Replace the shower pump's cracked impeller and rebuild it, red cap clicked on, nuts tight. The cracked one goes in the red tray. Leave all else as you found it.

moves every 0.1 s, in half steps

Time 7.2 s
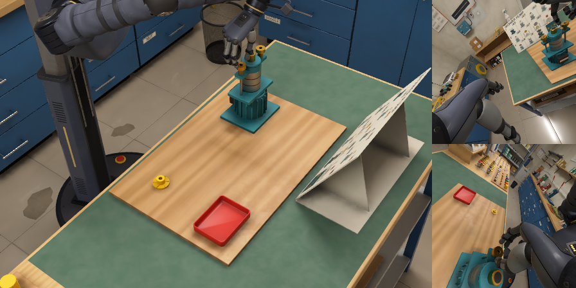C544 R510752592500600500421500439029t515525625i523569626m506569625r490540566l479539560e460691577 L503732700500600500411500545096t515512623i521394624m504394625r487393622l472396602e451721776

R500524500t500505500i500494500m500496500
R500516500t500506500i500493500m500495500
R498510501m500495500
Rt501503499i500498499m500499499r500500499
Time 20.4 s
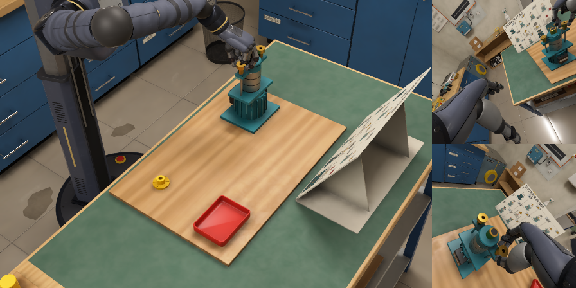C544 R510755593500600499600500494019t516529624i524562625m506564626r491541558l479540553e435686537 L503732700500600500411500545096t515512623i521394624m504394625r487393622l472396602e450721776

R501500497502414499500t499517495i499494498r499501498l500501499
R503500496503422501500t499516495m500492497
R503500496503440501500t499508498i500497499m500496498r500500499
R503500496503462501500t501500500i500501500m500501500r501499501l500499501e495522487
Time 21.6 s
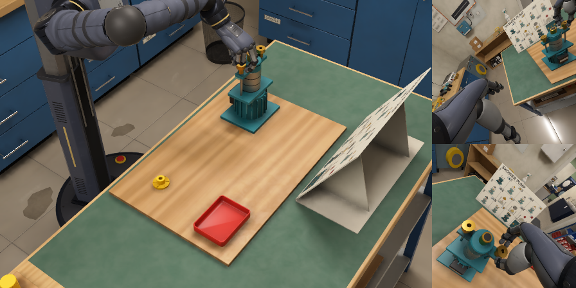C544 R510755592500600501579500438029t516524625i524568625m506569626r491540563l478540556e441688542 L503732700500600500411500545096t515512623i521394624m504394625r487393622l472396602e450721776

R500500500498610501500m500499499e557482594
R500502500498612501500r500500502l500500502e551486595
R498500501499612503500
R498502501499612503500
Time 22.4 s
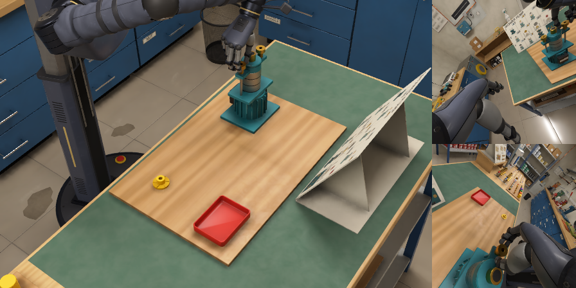C544 R510755593500600500432500427028t515526624i524568625m506568625r490540566l479539560e460692573 L503732701500600500411500545096t515512623i521394624m504394625r487393622l472396602e450721776

R499500498500552500500t500505500e511514517
R499500498500522500500i500498500m500496500
R500498500500506500500t500499500m500499500
Rt501507498i499497499m500498499r500501499l500500499
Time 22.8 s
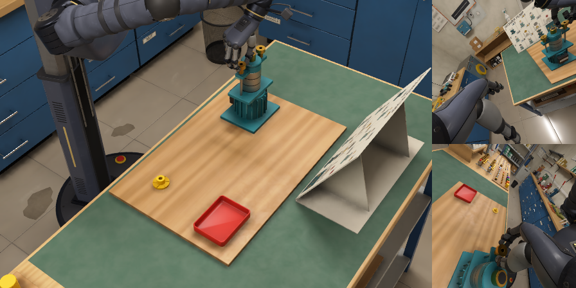C544 R510755592500600500421500439023t515528624i524566625m506566625r490540566l479539560e461694576 L503732700500600500411500545096t515512623i521394624m504394625r487393622l472396602e450721776

Rt502514496i499493498m500495498r500500497l500500497
Rm500494498l501500497
R499500498500472500500t501513496i499492498m500493498r500500497
R499500498500426500500i499491498r500500497l501501498
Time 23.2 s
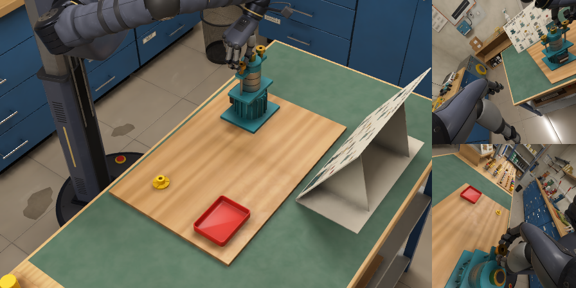C544 R510755593500600500432500427020t515530624i524565625m506565625r490540563l479539557e460693575 L503732700500600500411500545096t515512623i521394624m504394625r487393622l472396602e450721776

R501500497500398500500l500500498
R501500497500392500500t502514496r500500497l500500498e467454463
R502500499500390500500t502516495m499493497r500501497l500500498
R502500499500390500500l500501498
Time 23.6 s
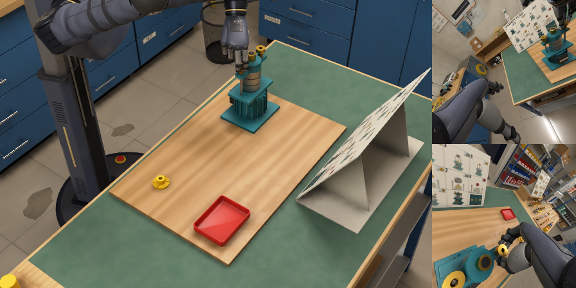C544 R510755593500600500508500400019t515530624i524564625m506564625r490540559l479540554e454684567 L503732701500600500411500545096t515512623i521394624m504394625r487393622l472396602e450721776

R502500499502392499500r500501497l500501498e453476430
R502500499502392499500l500501498
R502500499500390500500e446500416
R502500499500390500500m501494498r500501499l500501499
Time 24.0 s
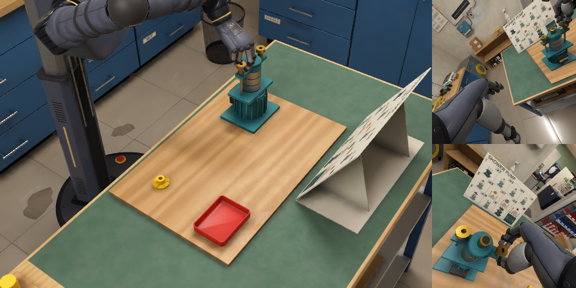C544 R510755593500600500579500439019t515530624i524564625m505564625r490541557l478541552e443681551 L503732700500600500411500545096t515512623i521394624m504394625r487393622l472396602e450721776

R502500499500392500500e445524414
R502500499502396499500
R502500499502402499500r500502499
R503500501502414499500e468540451
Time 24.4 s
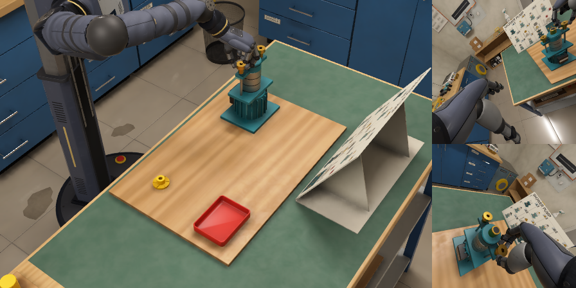C544 R510755592500600500599500511019t516530624i524564625m506564625r490543556l478542551e432689533 L503732700500600500411500545096t515512623i521394624m504394625r487393622l472396602e450721776

R503500501500422500500t501515496
R503500501500438500500t500508498i499496499m500497499r500499500
R503500501503460501500t499500500i500501500m500501500
R503500501503500501500t500499500i500502500m500502500
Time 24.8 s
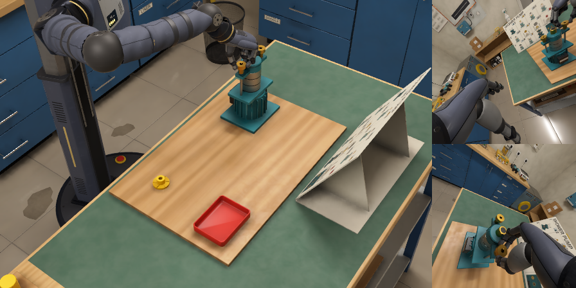C544 R510755592500600500588500547022t516528624i524565625m506564625r490542556l478542551e430696528 L503732700500600500411500545096t515512623i521394624m504394625r487393622l472396602e450721776

R503500501500544500500t500498500i500503500m500503500e503466519
R501502502498568501500i500503500m500503500e513468525
R499502503499584503500e531496525
R501500502501598502500
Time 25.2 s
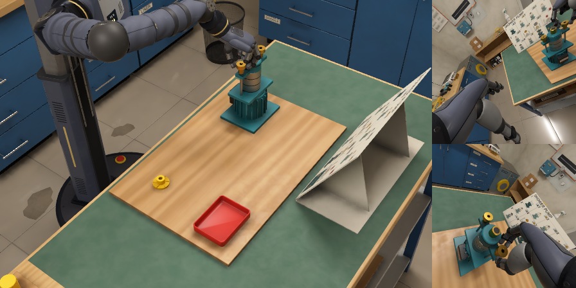C544 R510755593499600500600501495027t515526624i524568625m506567625r490542556l478542551e433692532 L503732701500600500411500545096t515512623i521394624m504394625r487393622l472396602e451721776

R502502499500608500500i500501500m500501500r500499502l500499501
R500500500497610499500t500499500r500497503l501498503
R500500500497612499500
R501500502498612501500r500500502l501499502e558480596
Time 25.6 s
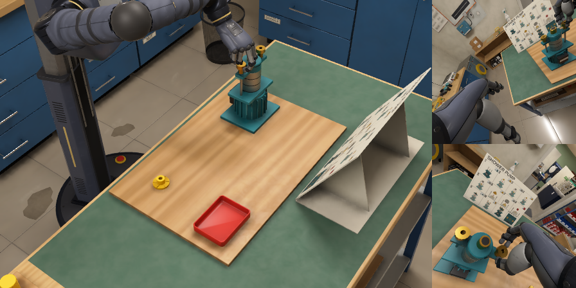C544 R510755593501600501564501424028t515525624i524569625m506568625r490539559l479540554e445688546 L503732701500600500411500545096t515512623i521394624m504394625r487393622l472396602e451721776

R500500500499612503500r500500502l500499502e552484597
R499498498496612502500i499500500m500501500r500501504l501499503
R497500499496612502500r500500504
R497502499499612503500l500500502e540526565
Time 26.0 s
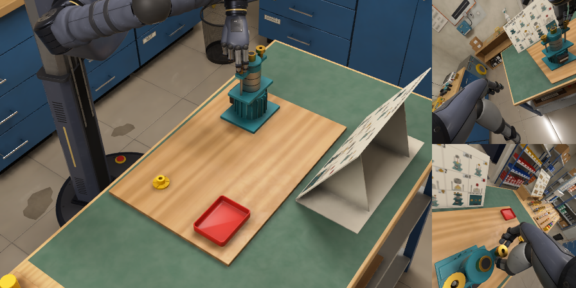C544 R510755592500600500486500401029t515525624i524569625m506569625r491540563l479539557e455689564 L503732700500600500411500545096t515512623i521394624m504394625r487393622l472396602e451721776

R500502500501610502500r500500502l500500502e531518565
R500500500498610501500i500499500r499500503l500500503e525520557
R498498501498586501500t500505500i500495500m500496500l500500502
R500498500500550500500
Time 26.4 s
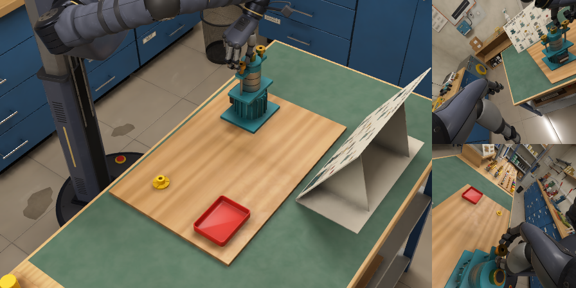C544 R511755593500600500425500434025t515527624i524567626m506567625r490540566l479539560e460693575 L503732701500600500411500545096t515512623i521394624m504394625r487393622l472396602e451721776

R499500498500494500500i500495500m500496500e498494501
R497500499502434499500t500501500i500499500m500499500e484464490
R498500501500400500500t500507498i500497499m500497499r500501498l500501498
R498498501500390500500t500514496i499494498m500495498r500500497l501500497
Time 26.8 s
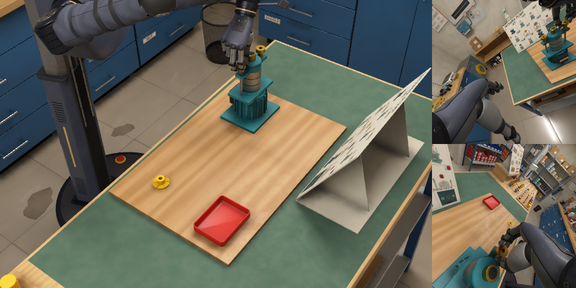C544 R511755593500600500466500406021t517530624i524564625m506566625r490540565l478539559e458688573 L503732701500600500411500545096t515512623i521394624m504394625r487393622l472396602e450721776

R498498501500388500500t499516495i499492497m500494497l501501497
R499498498500390500500t499516495i499491497m500492497r500500497l501501497e458466440
R499498498500390500500r500500497
R499498498500390500500i499493498r500500497l500500498e448484421
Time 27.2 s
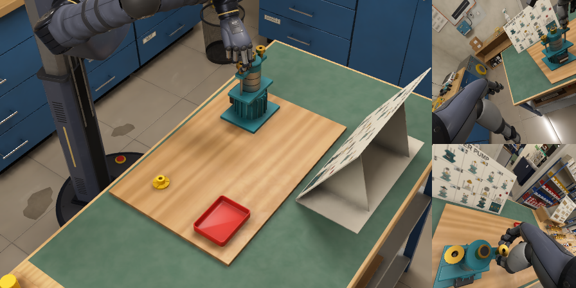C544 R510755593499600500547500412019t516530624i524563625m506565625r490540561l479540555e449682560 L503732701500600500411500545096t515512623i521394624m504394625r487393622l472396602e450721776

R499498498502388499500r500501497l500500498
R500498496502388499500e439512408
R500498496501390497500r500501497l500501498
R501498497501394497500
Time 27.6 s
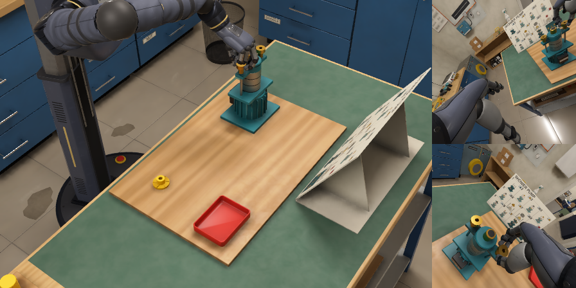C544 R510755593499600500597501475019t516530624i524563625m506565625r490541558l478541553e437684541 L503732701500600500411500545096t515512623i521394624m504394625r487393622l472396602e450721776

R503498496502402499500e455538433
R503498496502412499500r500501499l500501498
R503498496501420497500m500494498
R505498497501438497500t500507498i499497499m500497499l500500499
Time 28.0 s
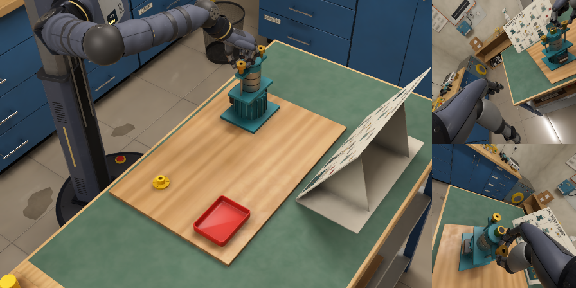C544 R510755593499600499593501537019t516530624i524563625m506565625r490542557l478542551e430693530 L503732700500600500411500545096t515512623i521394624m504394625r487393622l472396602e450721776

R505498497502460499500t500499500i500501500m500501500r500499501l500499501
R504498498502498499500t500499500i500502500m500502500e497496499
R504498498502544499500t499498500i500503500m500503500
R502500499500570500500e511472521
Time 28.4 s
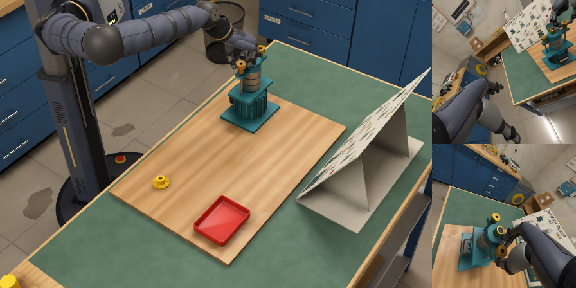C544 R510755592500600500596500527025t517526624i524565625m506567625r490541558l478541552e430692529 L503732700500600500411500545096t515512623i521394624m504394625r487393622l472396602e450721776

R500500500498584501500m500501500e530500523
R500500500500596500500
R502500499500604500500t499499500i500501500r500500502l501500502
R503500501498608501500
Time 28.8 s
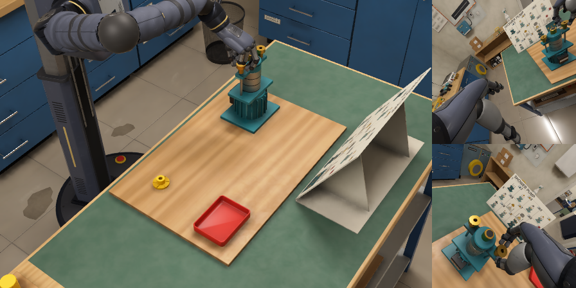C544 R510755592500600501590501456027t516525624i524567625m506568625r490541559l478541553e438690538 L503732700500600500411500545096t515512623i521394624m504394625r487393622l472396602e451721776

R502500504498612501500i500501500e563478589
R499500503498612501500r500500501l500500501e558478596
R500500500498610501500i500501500m500501500r500500502l500500502e552488593
R500500500498610501500
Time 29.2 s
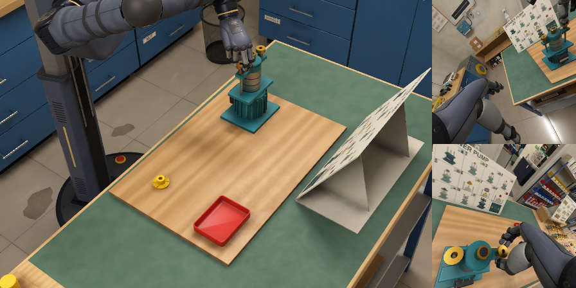C544 R511755592501600500528500404028t515525624i524568625m506568625r490541561l478541555e450686556 L503732701500600500411500545096t515512623i521394624m504394625r487393622l472396602e451721776

R497502499499612503500r500500503
R498502501499610503500l500500502e538526566
R500502500501610502500r500500502e529516566
R498500501500610500500t500501500i500501500r500500503l501498504e524518555
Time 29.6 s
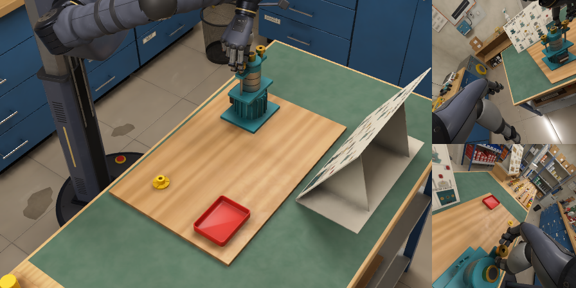C544 R511755592500600500446500416028t515525624i524568625m506569625r490541564l478540557e458690571 L503732700500600500411500545096t515512623i521394624m504394625r487393622l472396602e451721776

R498498501500586500500t500505500i500497500m500496500
R500498500500550500500
R499500498500522500500t499504500i500496500
Rt500502499i499500500m500499500l500500499
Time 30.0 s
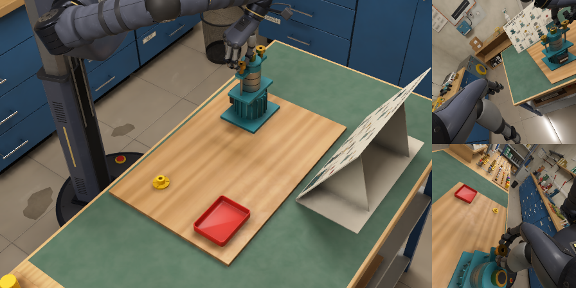C544 R510755592500600500421500439023t515528625i524566625m506566625r490541566l479539560e461694575 L503732700500600500411500545096t515512623i521394624m504394625r487393622l472396602e451721776

Rt501508497i499498499m500498499r500500498l500501498
Rt502514496i499496499m500495498r500500497l501500497
Rt502515496i499494499r500500497l501500497
R499498498500472500500i499493498m499494498r500500497l501500497e493482499
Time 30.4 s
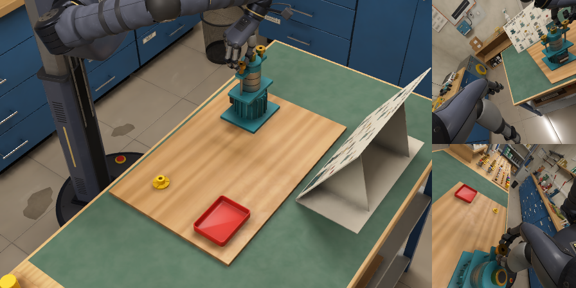C544 R510755593500600500423500436020t515531624i523566625m507566625r490541563l479539557e461694575 L503732701500600500411500545096t515512623i521394624m504394625r487393622l472396602e451721776

R499498498500428500500t501514496i499492498m499493498r500500497
R499498498500400500500t501514496r500500497l500500498
R501498497500390500500t501515496r500500497l500500498e467454461
R501500497500390500500l500500498
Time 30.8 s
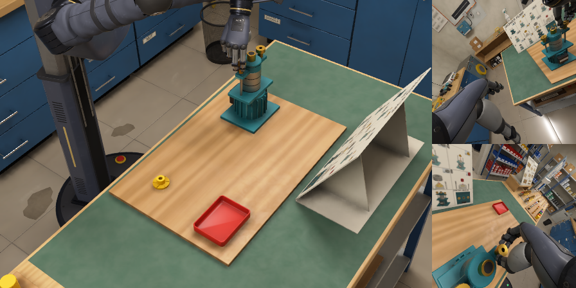C544 R510755593500600500487500401020t515530624i523566625m506565625r490540559l479539554e456686570 L503732701500600500411500545096t515512623i521394624m504394625r487393622l472396602e450721776

R501500497500390500500r500501497l500501498
R501500497500390500500t502516495e453476430
R503500496502392499500
R504500498503392501500r499501499l500501499e446498416
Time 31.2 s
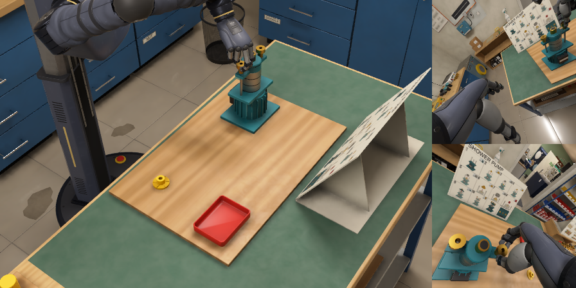C544 R510755593500600500565500424020t515530624i523565625m506564625r490541557l479540552e446681555 L503732701500600500411500545096t515512623i521394624m504394625r487393622l472396602e450721776

R504500498500392500500
R504500498500392500500
R504500498502394499500r500501499l500501499e447536419
R504500498502402499500
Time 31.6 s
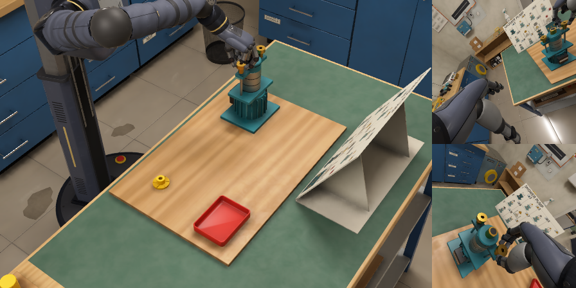C544 R510755592500600499600500494020t516530624i523565625m506564625r490542556l478542551e434686537 L503732700500600500411500545096t515512623i521394624m504394625r487393622l472396602e450721776

R503500501502414499500
R504500500503422501500t500515495
R504500500503440501500t500507498i500497499m500498499
R503500501502462499500t501500500i500501500m500501500
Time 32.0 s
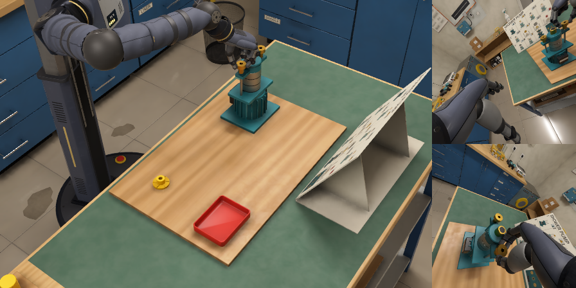C544 R510755592500600499590500544021t515529624i523565625m506564625r490543556l478542551e430695528 L503732700500600500411500545096t515512623i521394624m504394625r487393622l472396602e450721776

R503500501502500499500t500499500i500502500m500502500e499496503
R503500501501544502500t500498500i500503500m500503500
R501500502501568502500e514474522
R501502502500584500500i500501500e530498523
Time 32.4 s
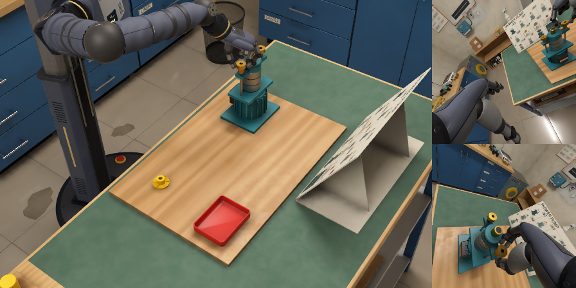C544 R510755592500600500599500513027t515526624i523568625m506567625r490543556l478542551e431691531 L503732701500600500411500545096t515512623i521394624m504394625r487393622l472396602e451721776

R503502501500598500500i500499500
R502502499500606500500t500499500i500499500m500501500r500499502l500499501
R500500500498610501500r500499504l500498504
R501500502498612501500r500499504
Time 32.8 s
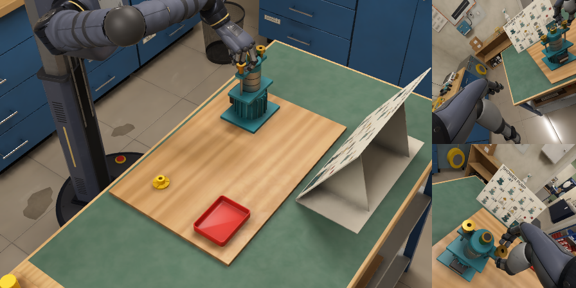C544 R510755592500600501579500439028t515525624i523567625m506568625r490541559l478540553e441688542 L503732700500600500411500545096t515512623i521394624m504394625r487393622l472396602e451721776

R501500502498614501500i500501500l501500502e558480596
R500500500498614501500r500500502l501500502e551484595
R499500498498612501500m501501500r500498503l501499504
R497502499499612503500r500498503
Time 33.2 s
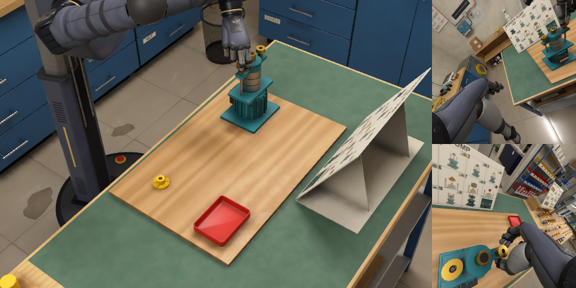C544 R510755592501600500507500400028t515525624i523568625m506568625r490540562l479539557e452687560 L503732701500600500411500545096t515512623i521394624m504394625r487393622l472396602e451721776

R497502499499612503500r500499503e540528565
R500502500499610503500l500500502e529516566
R500500500500608500500t500501500i500501500r500501503e526518556
R499498503500586500500t500505500i500497500m500496500
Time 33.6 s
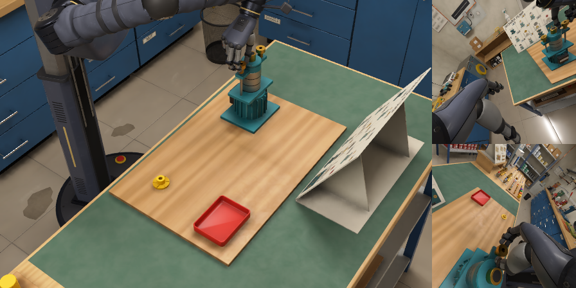C544 R511755593500600500432500427028t515526624i523569625m507569625r490540565l479539559e460692574 L503732701500600500411500545096t515512623i521394624m504394625r487393622l472396602e450721776

R500498500500550500500
R499500498500494500500t500505500i500496500m500496500e497492504
R499500498500434500500t500502499i500501500m500499500r500500499e484466490
R498500501500400500500t500508497i500498499m500497498r500500498l500500498
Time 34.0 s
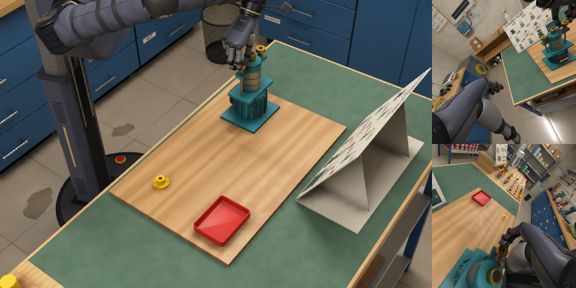C544 R511755592500600500447500415022t516529624i523566625m507566625r490540566l479539559e459691574 L503732700500600500411500545096t515512623i521394624m504394625r487393622l472396602e450721776

R498498501500390500500t500514495i500495498m499495497r500500497l501500497e467456461
R497498499500388500500t499515495m499493497r500500497
R498498496500390500500t499514496i499494499r500500497l501501497e457466439
R498498496500390500500i499495499m500493498r500500497
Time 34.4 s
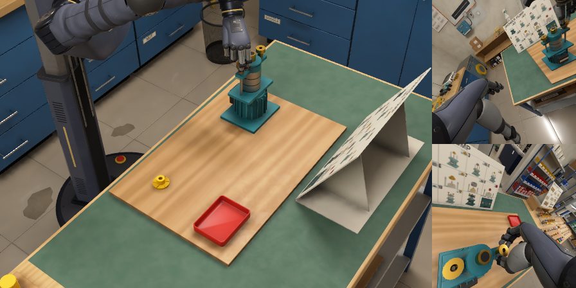C544 R511755593500600500527500404019t517531624i523564624m506566624r490540562l479540556e452682564 L503732701500600500411500545096t515512623i521394624m504394625r487393622l472396602e450721776

R498498496500390500500r500500497l500500498e448486421
R500498496502390499500r500500497l500500498
R500498496502388499500t498514496l500500498e441512407
R500498496502390499500r500501497l500501498
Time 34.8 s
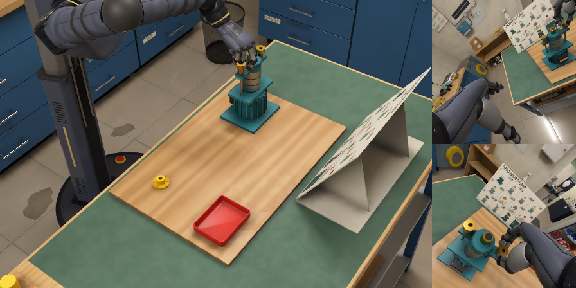C544 R510755593499600500590501456019t517530624i523564624m506565624r490540559l479540553e440682546 L503732701500600500411500545096t515512623i521394624m504394625r487393622l472396602e450721776

R500498496501392497500e445534418
R503498496501400497500
R503498496501414497500r499501499l500501499
R504498495502422499500m500495498
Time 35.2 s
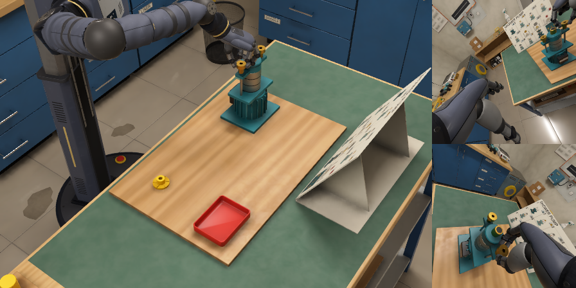C544 R510755593499600499597501524019t516530624i523564624m506565624r490541557l478541552e431690532 L503732700500600500411500545096t515512623i521394624m504394625r487393622l472396602e450721776

R505498497502438499500t499507498i500498499m500497499
R505498497501460497500t501500500i500501500m500501500r501499500l500499501
R505498497502498499500t500499500i500502500m500502500e498496501
R505498497502542499500t499499500i500503500m500503500
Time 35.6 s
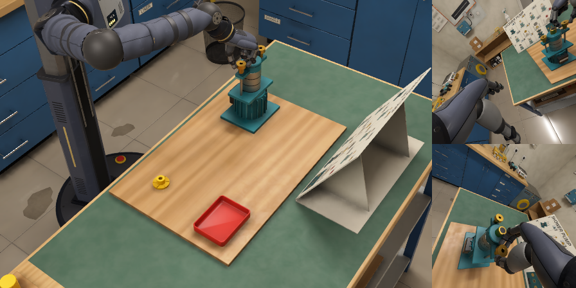C544 R510755592500600500592500539023t518528624i523565624m506567624r491541557l478541552e430695528 L503732700500600500411500545096t515512623i521394624m504394625r487393622l472396602e450721776

R502500499500568500500i500502500m500501500e511472521
R501500502498584501500i500499500e530500523
R501500502500596500500i500499500
R502502499500606500500
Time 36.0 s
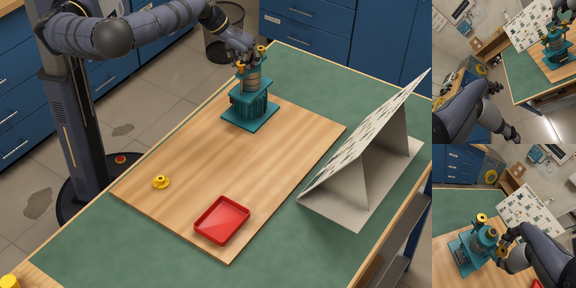C544 R510755592500600501597501475025t516527624i524566624m506567624r491541557l478540552e435691534 L503732700500600500411500545096t515512623i521394624m504394625r487393622l472396602e451721776

R503500501498610501500
R502500504498610501500t501502499e563476587
R501500502498610501500e557478594
R500500500498612501500e552488593
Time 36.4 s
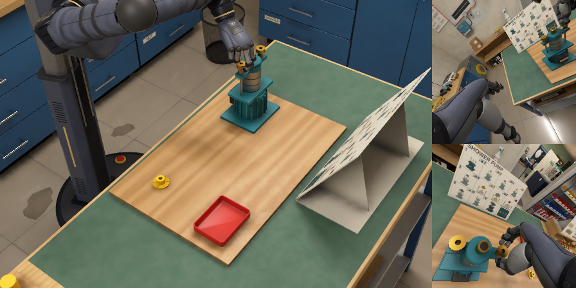C544 R511755593501600501547500412025t516527624i523566624m506567624r491541557l478540552e447686552 L503732701500600500411500545096t515512623i521394624m504394625r487393622l472396602e450721776

R499500498498612501500t501502499
R499500498499610503500
R500502500499610503500t501501500e538526566
R498502501499610503500e529518566
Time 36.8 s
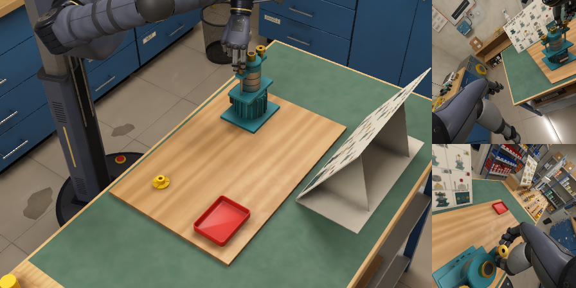C544 R511755592500600500465500406024t517527623i524566624m506567624r491541557l478540552e457689568 L503732700500600500411500545096t515512623i521394624m504394625r487393622l472396602e450721776

R498500501501610502500t499497501i500503501m500501501r500500502l501500502e524520555
R500500500500586500500i500498501m500497501r499500509l501499507
R500498500500550500500
R499500498500522500500t499500500i500501500m501500500
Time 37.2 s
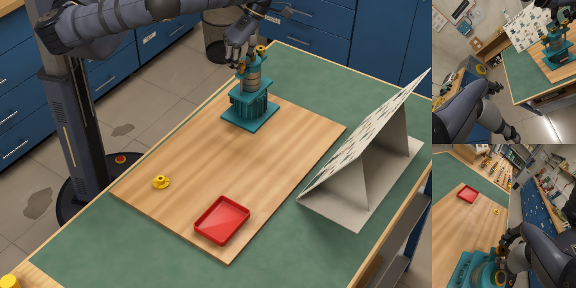C544 R510755592500600500422500438026t516525624i524566626m506566626r490540565l479539559e461694575 L503732700500600500411500545096t515512623i521394624m504394625r487393622l472396602e451721776

Rt500506499i500499499m500499499r500500501
R499500503500502500500t500512498i499497499m500496498r500500498l500500498
Rt501517496i499492498m500492497r500500497
Rt501512497i499494499m500494498r500500497l501500497
